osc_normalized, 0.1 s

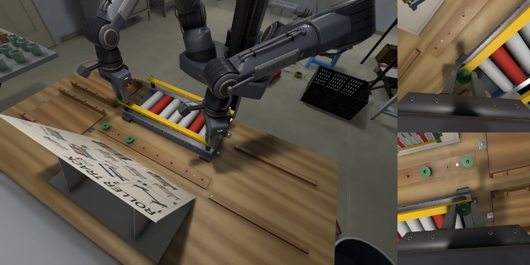R 549 -199 913, 0 0 -100, -10 -100 0, 28. L 540 161 912, 0 0 -100, -75 -66 0, 28. Camera 878 279 1372, -57 -27 -77, -50 86 7

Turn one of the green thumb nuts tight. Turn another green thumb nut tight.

[0.000, -0.001, 0.003, 0.000, 0.000, -0.354, 0.60, 0.000, 0.000, 0.000, -0.003, -0.003, -0.353, 0.60]
